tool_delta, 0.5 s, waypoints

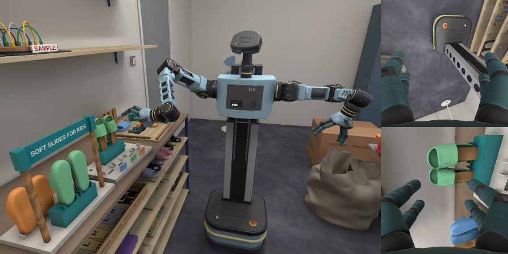R -290 357 986, -90 30 32, 28 96 -10, 68, tips 19 -42 131, 19 42 131, -19 42 131, -19 -42 131. L 665 457 1007, -32 92 22, -92 -36 16, 112, tips 19 66 131, 19 -66 131, -19 -66 131, -19 66 131. Base. Camera 594, -1 37 93, 100 2 0

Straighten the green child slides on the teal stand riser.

R473502608493497505501t500501500i500500500m500500500r500499500 L500502500500500500500 B500500500
